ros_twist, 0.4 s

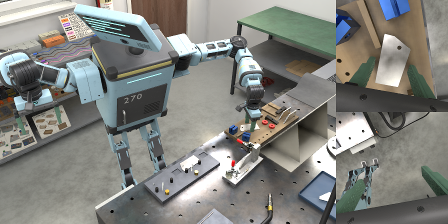R 337 -482 425, 0 0 -100, 0 -100 0, 110. L 338 498 34, 0 0 -100, -94 33 0, 64. Base. Camera 1329 -505 1125, -71 37 -59, 48 88 -2

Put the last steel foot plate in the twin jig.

right_twist: {linear: {x: 0.000, y: 0.000, z: 0.000}, angular: {x: 0.00, y: 0.00, z: 0.00}}
right_gripper: {position: 0.110}
left_twist: {linear: {x: 0.000, y: 0.000, z: -0.014}, angular: {x: 0.00, y: 0.00, z: 0.00}}
left_gripper: {position: 0.064}
cmd_vel: {linear: {x: 0.000, y: 0.000}, angular: {z: 0.000}}
